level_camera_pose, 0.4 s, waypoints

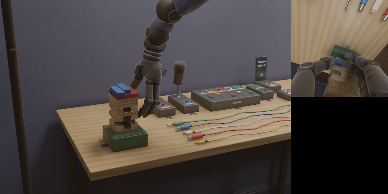R -23 430 1164, -24 96 -10, 63 8 -77, 28, tips 0 -26 177, 15 24 178, -15 25 179. Base. Camera 532, 0 31 95, 100 0 0
R494607541476596490563508423028t500500500i500500500m500500500 B500500500

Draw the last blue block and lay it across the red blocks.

R493609540476596490563508423026t500501500m500498499
